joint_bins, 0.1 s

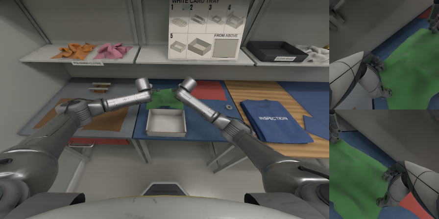R joints 43 22 -43 82 16 -71 50, 763 -118 36, 5 0 -100, 100 2 5, 62, tips 12 12 134, 25 90 135, 6 92 135, -11 92 131. L joints 56 34 -70 84 28 -63 72, 762 108 35, 4 0 -100, -100 1 -4, 63, tips 12 -12 134, 24 -91 135, 6 -91 135, -11 -92 131. Torso joints 716. Base. Head 0 50. Camera 134 0 629, 64 0 -77, 0 -100 0

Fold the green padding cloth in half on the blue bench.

129 126 128 122 128 131 128 157 128 128 128 128 128 128 128 128 128 128 128 128 129 125 128 122 128 130 127 156 128 128 128 128 128 128 128 128 128 128 128 128 128 128 128 128 128 128
